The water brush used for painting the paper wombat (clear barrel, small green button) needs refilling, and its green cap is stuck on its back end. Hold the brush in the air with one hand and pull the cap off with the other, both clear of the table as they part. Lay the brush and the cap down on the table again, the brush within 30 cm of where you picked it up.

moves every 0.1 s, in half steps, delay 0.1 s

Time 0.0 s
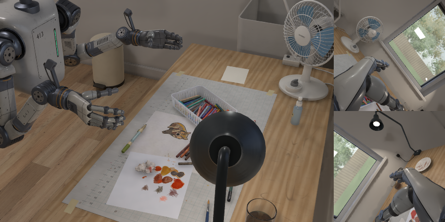C533 R466655498598501521521505402096t515488623i521606624m504606625r487607622l472604602e373706529 L500662616533491406406509466096t515512623i521394624m504394625r487393622l472396602e401698660

hold
Lm500502500
Li498500500m500519499r500511501l500502501
Li496500500m500544485r500542494l502524507
Li495500500m502555462r502563467l506554496
Lm502541456r503550448l507561468
Li498500500m502517469r502523457l505538455
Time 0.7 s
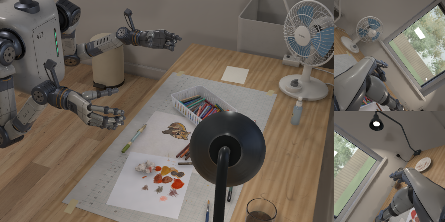C533 R466654498598501521521505402096t515488623i521606624m504606625r487607622l472604602e373706529 L500662616533491406406509466076t515512623i517395624m505448599r488450602l476438605e401698660

Ll501511465
Lm500501494l500500486
Lm500500496r500500498l501500497
Rm500498500 Lr500500498l501500498
Ri498500500m500481499r500489501l500498501 Lr500500498
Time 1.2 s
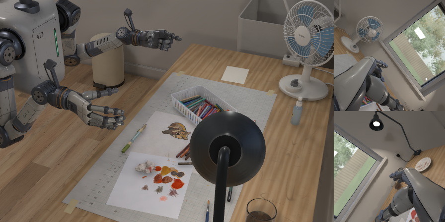C533 R466654498598501521521505402096t515488623i521606624m504606625r487607622l472604602e373706529 L500662616533491406406509466072t515512623i515395624m506457576r490461570l479462563e401698660

Ri496500500m500456485r500458494l502476507 Lr500500498
Ri495500500m502445462r502437467l506446496 Ll500500499
Rm502459456r503450448l507439468
Ri498500500m502483469l505462455 Lr500499499l500499499
Rl501489465
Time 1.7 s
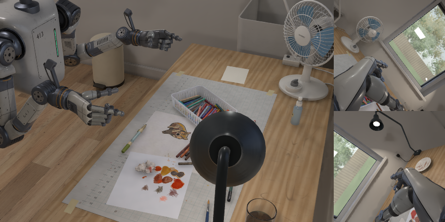C533 R466654498598501521521505402072t515488623i516604624m506545585r490540580l478541586e373706529 L500662616533491406406509466072t515512623i515395624m506456575r490461567l479462561e401698660

Rm500499494l500500486 Lr500499499
Rt500501500i500499500m500500496r500500495l500501494 Lt500499500i500501500
R500502500497498500500t500512501i500489501 L499504496503502500500t500488501i500511501
R498504501494496499500t500514501i500488501e478496484 L499512488507504502500t500488501i500512501
R498508501489492498500t500515501i500485501 L500524473516506505500t500485501i500515501
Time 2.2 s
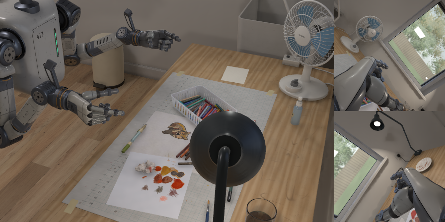C533 R466655499598501522522503402061t515495624i516598625m506544575r490540567l478539560e372706529 L500663615532493406406509467061t515505624i515402625m506456575r490460566l479461560e401698661

R498514504480488497500t500513500i500486500 L498538457525510507500t500487500i500514500
R497516502476484495500t500513500i500487500 L496544448529514509500t500487500i500513500
R497516502475484496500t500513500i500488500 L494544448530516510500t500487500i500512500
R497516502475484496500t500511500i500488500 L492542449532516509500t500488500i500512500
R498516504475484496500t500509500i500489500 L492542449530516507500t500490500i500511500
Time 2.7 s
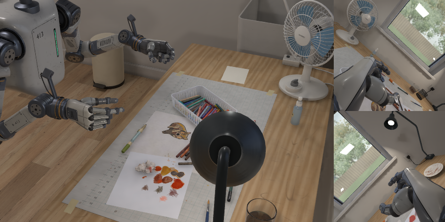C533 R465658500594504534534483407030t515516624i516577625m506544575r490540566l478539560e360702520 L499675603520518404402508481031t515485624i516423625m506456575r490460566l479461560e405696665

R498516504475484496500t500508500i500495500 L489540448532518506500t500492500i500504500
R496516505475484496500t500502500i499497500 L489538451532518506500t500498500i500503500
R496516505476484498500t500503500 L489536451531518505500t500497500i499502500
R498514504476484498500t500503499i500495499m500500499l500500499 L488534454530518503500t500497499i500506499m500500499r500500499l500500499
R498514504475482496500t501512497i502487497m500500497r500500497l501500498 L487532455530518503500t501486497i501515497m500500497r500500497l500500497
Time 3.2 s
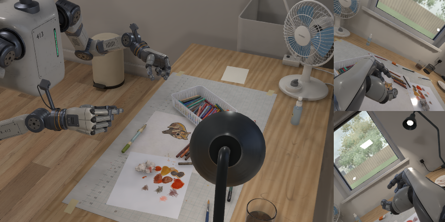C533 R464663502588511546547461421018t515524624i515569625m506544574r490540566l478539560e349691507 L495686589503546411400506500018t515476624i515431625m506456574r490460566l479461560e416694667

R498516504475482496500t500504499i500495499m500500499r500501499l500500499 L485528456530518503500t500494499i500505499m500500499r500500499l500500499
R498514504475484496500t501508499i501493499m500500498r500501498l500501498 L485526456531518502500t499503501i499495501m500500501r500500501l500500501
R498514504475484496500t499494502i498508502m500500502r500500501l500500501 L486526458532518499500t499507502i499491502
R498514504475484496500i499507501 L486524461529518499500
R498514504475484496500i499507501 L484522462529518499500
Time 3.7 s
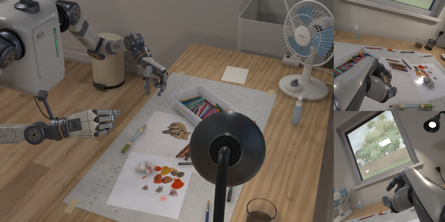C533 R464667504580520557556442441009t515530624i516564625m506543573r490540565l479539559e346676493 L491695578488569429402502518014t515474624i515433625m506456574r490460566l478461560e431692664

R499514506475482496500 L484520465530518497500
R499512506476484498500 L485516466532516496500
R499514506475484496500 L485516466534516495500
R499514506475484496500 L486514468531516495500
R496514505475482496500 L487512470530516493500
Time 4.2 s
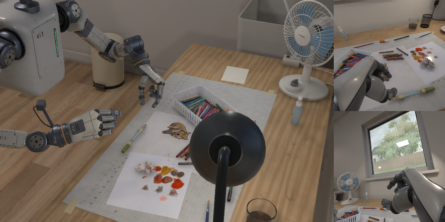C533 R463672506572531562561429466016t515525625i515568625m506544574r490540566l479539559e349666485 L486701569481587455406497534016t515475625i515432626m506456574r490460566l478461560e444690655

R496514505476482498500 L489510471531514492500
R499514506476484498500 L487508472533512491500
R499512506475484496500 L487506472532512489500
R498514507475484496500 L488504474530510487500
R498514507474484499500 L489502476530510487500
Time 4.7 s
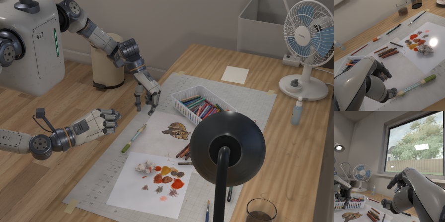C533 R463676508563544564562421494016t515525625i515568625m506544574r490540566l479539559e354661481 L483704562486598485410493544016t515475625i515432626m506456574r490460566l478461560e455687641

R498514507474482499500 L489500476532508486500
R498514507475482496500 L491498477531506485500
R499514508475484496500 L489496478531504485500
R499512508475484496500 L489494478530504483500
R498512507476484498500 L489490478529502481500
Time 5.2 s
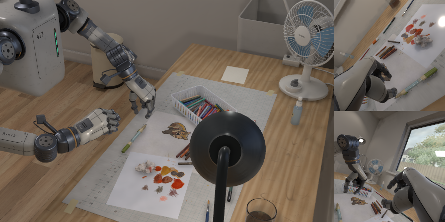C533 R462680510555557561559421520016t515525625i515568625m506544574r490540566l479539559e359660480 L481703558498599513412492547016t515475625i515432626m506456574r490460566l478461560e461683625

R499514508476482498500 L488488477529500481500e534438448
R499514508475482496500 L486486478527498480500e556388451
R499514508475484496500 L488486484528496477500e550370446
R498514507478486497500 L492502496523494481500e523402451
R498510507480486497500 L500526507517494485500e506452471
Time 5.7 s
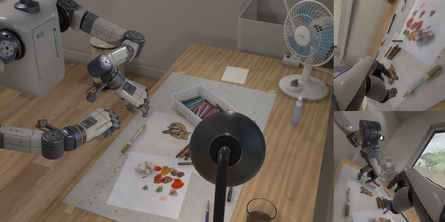C533 R461684512547570554550429549016t515525625i515568625m506544574r490540566l479539559e363660479 L478700553519589541410498544016t515475625i515432626m506456574r490460566l478461560e470662610

R499508506484490499500 L504538512508498494500e500486490
R501506504489492498500 L504532512e501498502
L503518508500500500500e502500506
hold
L500502500
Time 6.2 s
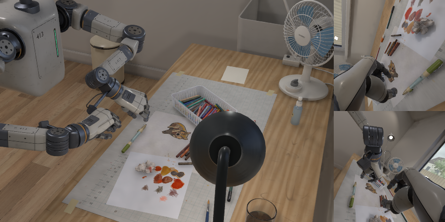C533 R461686513545574549544433560016t515525625i515568625m506544574r490540566l479539559e366661478 L479707555522586547409500542016t515475625i515432626m506456574r490460566l478461560e471655606

hold
hold
L494506499
L486518498
L479534498
L473550497
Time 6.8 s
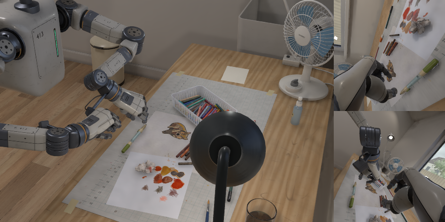C533 R461686513545574550544433560016t515525625i515568625m506544574r490540566l479539559e366661478 L477709555522586547409500542016t515475625i515432626m506456574r490460566l478461560e471656606

L480550497
L490546500
L497534500
L500522500
L500512500
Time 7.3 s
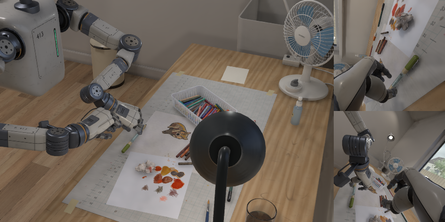C533 R461686513545574550545433560016t515525625i515568625m506544574r490540566l479539559e366661478 L473721555522586547409500542016t515475625i515432626m506456574r490460566l478461560e468664604

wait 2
Lt501498500i500501500
L500502500t501495499i500504499r500500499
L500506500t501491498i501508498m500500498r500500498l501500498
L500508500t500499500i500501500m500500501r501500500l501500500
L500508500m500500501r500500501
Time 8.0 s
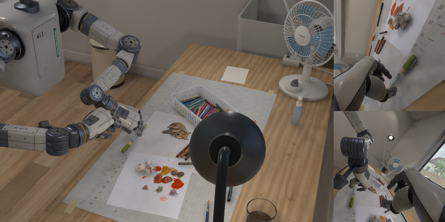C533 R461686513545574550545433560016t515525625i515568625m506544574r490540566l479539559e366661478 L473723555522586547409500542009t515470624i516436625m506456574r490460565l478461559e467665604

L500510500i499497501
L499510498
L499508498t500501500
L500508500
L501508502
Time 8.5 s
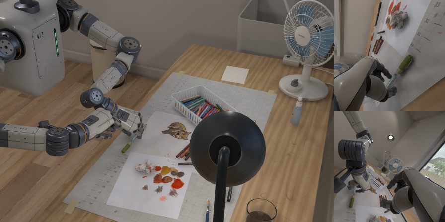C533 R461686513545574550544433560016t515525625i515568625m506544574r490540566l479539559e366661478 L473725555522586547409500542012t515472624i515434625m506457574r490460566l479461560e467666604

L500510500
L500500500
hold
hold
hold
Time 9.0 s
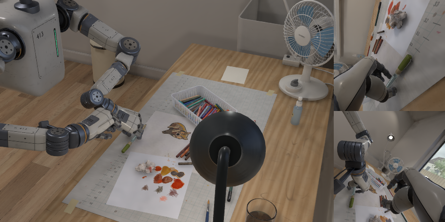C533 R461686513545574550545433560016t515525625i515568625m506544574r490540566l479539559e366661478 L473726555522586547409500542012t515472624i515434625m506457574r490460566l479461560e466666604

hold
hold
Lt500495500i500505500
hold
Lt500495500i500505500
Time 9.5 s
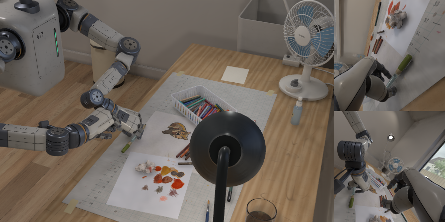C533 R461686513545574550544433560016t515525625i515568625m506544574r490540566l479539559e366661478 L473726555522586547409500542009t515470624i515436626m506457574r490460566l479461560e466666604

L500500500501500502500t500495500i501506500
Lt500496500i501506500
Lt500496500i501506500
Lt501497499i501505498
Lt501492497i501509496m500500498r500500498l500500498
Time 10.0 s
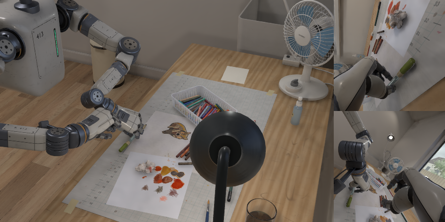C533 R461686513545574550544433560016t515525625i515568625m506544574r490540566l479539559e366661478 L473725555521586547409499542002t515466625i516441627m506457574r490460566l479461560e466666604

Lt501489496i502512495m500500497r500500497
Lt501491497i501508497m500500497r500500497l501500497
Lt501494499i501505499m500500497r500500497
Lm500500497r500500497l500500498
Lt501494498m500500497r500500497l500500498
Lt501493498i501506498m500500497l500500498
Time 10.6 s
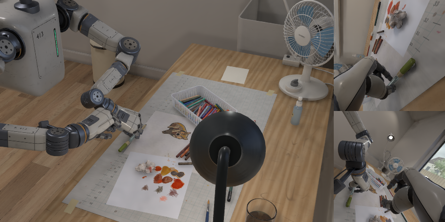C533 R461686513545574550544433560016t515525625i515568625m506544574r490540566l479539559e366661478 L473726555521586547409499542002t515465624i516442626m506456571r490460562l479461556e466666604

Lt501492497i501508497m500500497r500499498l500499498
L500498500t501494498i501505498m500500497r500499498
R502500503 L500482500l500499499
R504500509 L503466500497502500500r500499499
R507500517 L506454498492512499500
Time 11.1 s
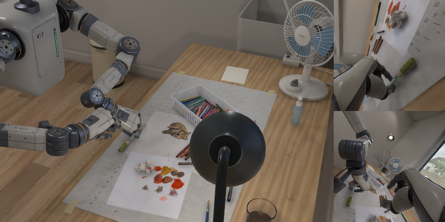C533 R461686513545574550545433560016t515525625i515568625m506544574r490540566l479539559e366661478 L473724555521586547409499542002t515465624i516442625m506456566r490459559l478460553e467666604

R511500522 L509452496487520500500
R512502523 L514466495483526500500
R512502523 L515478494481528501500
R512502523 L515484494481530501500
R512502523 L515484494478530501500e516478558
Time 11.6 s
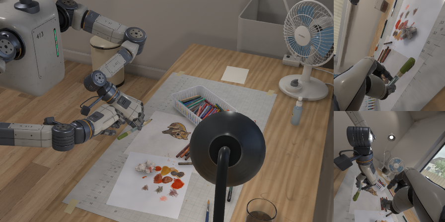C533 R464686519545574550544433560016t515525625i515568625m506544574r490540566l479539559e368662479 L476714553529591531419506559002t515465624i516441625m506456566r490459558l478459553e472659614

R512502523 L516484495478530501500
R512500523 L516484495478530501500
R512500523 L515486494480530500500
R511500522 L515486494480530500500i501507498
R511502522 L518486494478530501500t501495499i500506499
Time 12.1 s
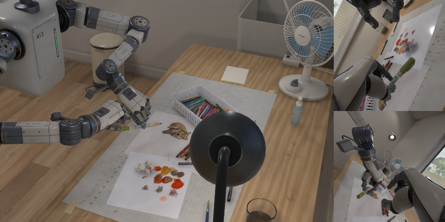C533 R467687525545574550544433560016t515525625i515568625m506544574r490540566l479539559e371664479 L481710550533594504439519577002t515465624i516441625m506456566r490459558l478459553e475655631

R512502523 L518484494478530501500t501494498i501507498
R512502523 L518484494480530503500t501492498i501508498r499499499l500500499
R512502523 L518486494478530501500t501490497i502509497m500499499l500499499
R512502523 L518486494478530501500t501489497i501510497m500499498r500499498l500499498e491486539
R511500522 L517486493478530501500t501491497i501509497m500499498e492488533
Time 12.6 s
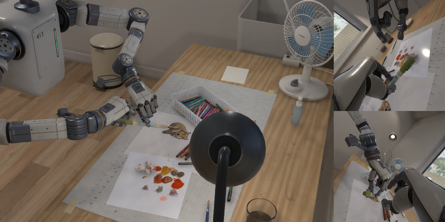C533 R470687531545574550544433560016t515525625i515568625m506544574r490540566l479539559e375666480 L485706548530592476462534586001t516465624i516442626m506456565r490458558l478459553e473653646

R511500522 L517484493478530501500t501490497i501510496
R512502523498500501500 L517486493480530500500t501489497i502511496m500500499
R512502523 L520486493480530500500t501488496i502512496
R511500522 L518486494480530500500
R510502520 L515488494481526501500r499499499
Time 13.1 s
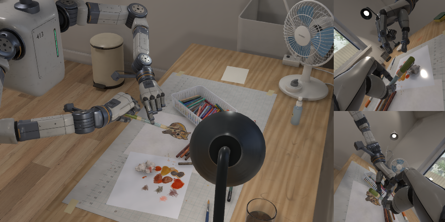C533 R474687538544575549545434560016t515525625i515568625m506544574r490540566l479539559e380667481 L490702545519586452488550585001t516465624i516442625m506455563r490458556l478458551e471651652

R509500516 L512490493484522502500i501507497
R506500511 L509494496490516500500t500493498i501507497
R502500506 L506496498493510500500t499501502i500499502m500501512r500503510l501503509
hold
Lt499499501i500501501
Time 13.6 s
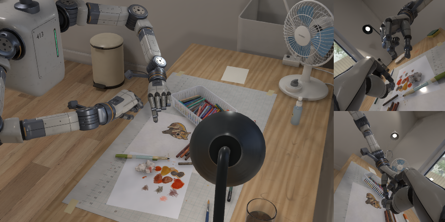C533 R476687542545575549545434560016t515525625i515568625m506544574r490540566l479539559e382668481 L493699543508579440502560580000t516460623i517448624m507456565r490458558l478459553e471652651

Lt500504500i500498500l500500502
R496500491 L496504495505500496500t500512500i498485501
R490500480 L491510492511498492500
R485498466 L484514485517498485500i499491499
R481498457 L480518480521496482500
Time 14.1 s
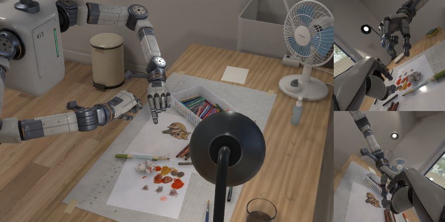C533 R475687540545575549545434560016t515525625i515568625m506544574r490540566l479539559e381667481 L492701542511581442504558582009t515469624i515436627m507456575r490460566l478461560e472651649

R479498451499502498500 L481518477526496481500
R478498454 L478520477526496481500
R478498454 L479520478525496479500
R479498451499500498500 L479522478526496478500
R479498451 L479520478526496478500
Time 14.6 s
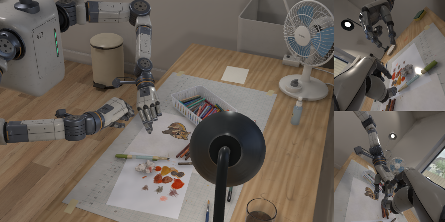C533 R469687527546575548545434560016t515525625i515568625m506544574r490540566l479539559e373665479 L487706537528588462509537592012t515472624i515435625m507456575r490460566l478461560e476642639

R480496453 L478520477525496479500
R478498454500502500500 L479522478524496482500
R479498451 L479524478526496481500
R480498453500500497500 L482528479525496479500
R478498454 L482534479523496481500e487510432
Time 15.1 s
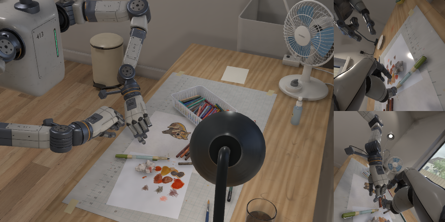C533 R463686514547575547545434560016t515525625i515568625m506544574r490540566l479539559e367661478 L482712532546587485511512599012t515472624i515435625m507456575r490460566l478461560e476634619

R480498460 L487542485514498489500e492538459
R487498470498502501500e496496498 L494542492505500496500e498550491
R493500480 L499534498e501544504
R493500488 L500522500e500532507
R497500492 Le500518503
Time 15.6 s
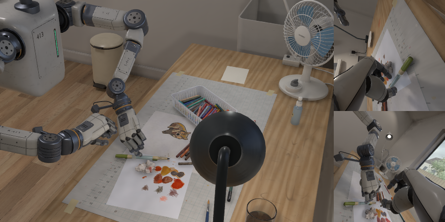C533 R459686504548574547545434560016t515525625i515568625m506544574r490540566l479539559e364659478 L480722529555584495509500600012t515472624i515435625m507456575r490460566l478461560e474643609

hold
L500500500
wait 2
L502502496500498500500
L502502493e499510498
L501502492e498518501
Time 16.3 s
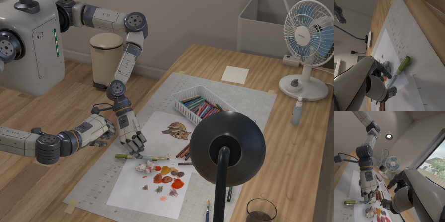C533 R459686503548574547545434560016t515525625i515568625m506544574r490540566l479539559e364659478 L480724529555584495509500600012t515472624i515435625m507456575r490460566l478461560e474645610

L502502493500498500500e499518506
L502504493e497520500
L500508497e499516506
L500510500e498520504
L500510500e499518508
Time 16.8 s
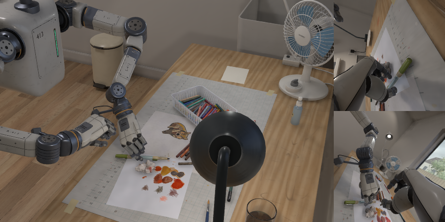C533 R459686503548574547545434560016t515525625i515568625m506544574r490540566l479539559e364659478 L481724527555584496508500600012t515472624i515435625m507456575r490460566l478461560e474650610

L500510500
L501510502
L500500500
L501498502
hold
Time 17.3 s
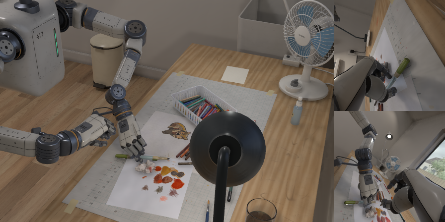C533 R459686503548574547545434560016t515525625i515568625m506544574r490540566l479539559e364659478 L480726527555583495508500600012t514472624i515435625m507456575r490460566l478461560e473652611

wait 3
L500502500
Lt500494500i500503500
L500502500
Li500504500
Lt501495500i500504500
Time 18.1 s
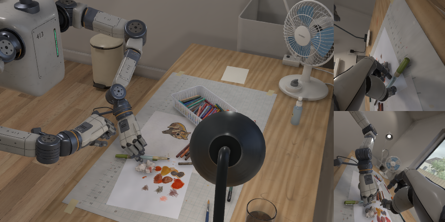C533 R459686503548574547545434560016t515525625i515568625m506544574r490540566l479539559e364659478 L480726527555583496508500600008t514469625i515436625m507456575r490460566l478461560e473652611

Lt501495500
Lt501495500i501504500
Li501505500
Lt501496499i501504499m500500499
Lt501491497i501508497m500500497r500500498l501499498
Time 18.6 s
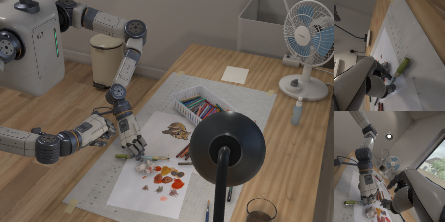C533 R459686503548574547545434560016t515525625i515568625m506544574r490540566l479539559e364659478 L480726527555583495508500600002t515465625i516439626m507456575r490460566l478461560e473652611

Lt502487495i502512495r500500497
Lm500500497l501500497
Lt501487496i502513496m500500497r500500497l501500497
Lm500500497r500500497
Lm500500497l500500498
